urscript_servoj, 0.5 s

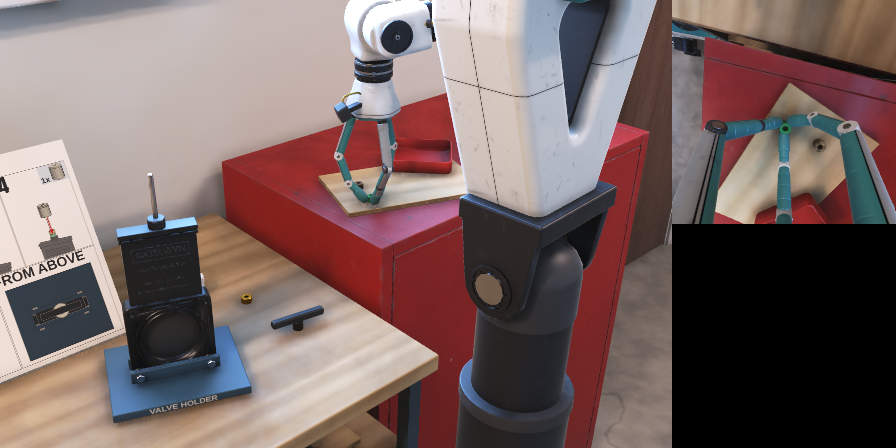R joints 61 59 -85 121 67 -81 83, 466 -256 121, 0 0 -100, 94 -35 0, 11, tips 0 -9 199, 10 5 199, -13 7 199. Torso joints 499. Camera -363 602 691, 65 -61 -46, -69 -73 -1
servoj([1.0681, 1.0349, -1.4802, 2.1057, 1.1686, -1.4100, 1.4476])
rq_move(240)
set_thumb([0.000, -0.009, 0.199])
set_index([0.010, 0.005, 0.199])
set_middle([-0.013, 0.007, 0.199])
set_torso([0.499])

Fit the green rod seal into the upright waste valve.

servoj([1.2059, 1.0502, -1.4611, 2.1879, 1.3012, -1.5074, 1.0978])
rq_move(255)
set_thumb([0.000, -0.001, 0.196])
set_index([-0.003, -0.002, 0.194])
set_middle([0.001, -0.001, 0.194])
